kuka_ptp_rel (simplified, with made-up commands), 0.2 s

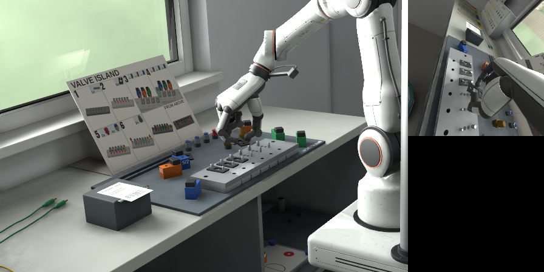R joints 22 4 114 21 76 -128, 521 -40 72, 3 0 -100, 44 90 2, 10, tips 25 44 154, 25 87 156, 9 64 89, -14 61 80, -31 59 73. Torso joints 403. Base. Camera -564 1422 656, 61 -74 -29, -78 -62 -8

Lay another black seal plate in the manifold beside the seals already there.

PTP_REL {A1 -0.54, A2 3.48, A3 -4.14, A4 -6.65, A5 9.02, A6 -11.23}
GRIP(0.0)
